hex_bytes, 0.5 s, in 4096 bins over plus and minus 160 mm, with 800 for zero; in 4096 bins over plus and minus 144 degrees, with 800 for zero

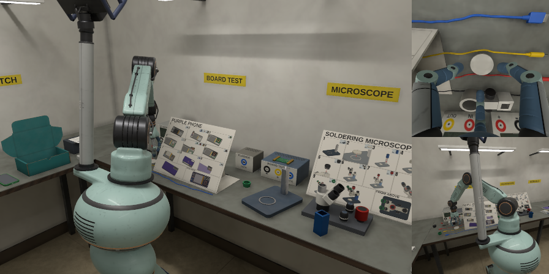R -308 623 1660, 1 100 0, -40 0 92, 70, tips 0 -43 146, 37 22 146, -38 21 147. Base. Camera 686, 0 31 95, 100 1 0

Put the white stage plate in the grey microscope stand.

8047FD84080380180780D800800800800800800800800800800800800
